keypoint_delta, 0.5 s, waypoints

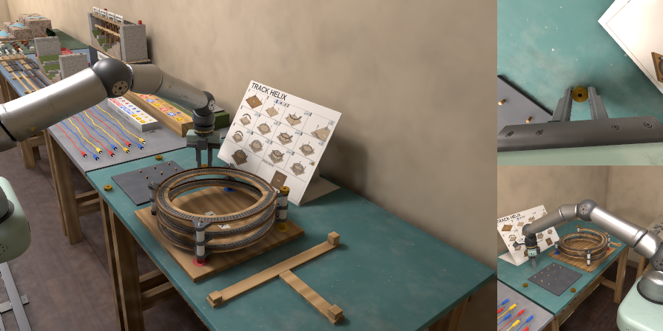R -134 675 1348, 0 100 0, 100 0 -7, 25. Base. Camera 691, 1 45 89, 100 -3 0

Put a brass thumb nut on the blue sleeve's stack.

R501469498511499498491499501 B500500500
